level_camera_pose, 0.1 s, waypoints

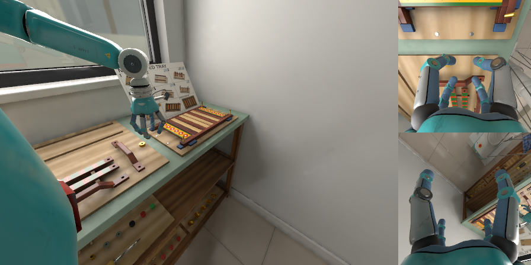R 291 -64 144, 0 100 0, -74 0 67, 126, tips 0 -73 123, 72 0 123, 0 72 123, -72 0 123. L -173 243 400, -1 100 -1, 100 1 6, 46, tips 0 30 123, 30 0 123, 0 -30 123, -30 0 123. Base. Head 42 32. Camera 331, 0 53 85, 100 0 0
R573484286500600500426500567126t500500500i500500500m500500500r500500500 L457561350499600499600501506046t500500500i500500500m500500500r500500500 B500500500 E500500

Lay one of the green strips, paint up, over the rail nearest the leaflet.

L457561351499600499600501506046t500501500i501500500m500499500 B467500500 E495498
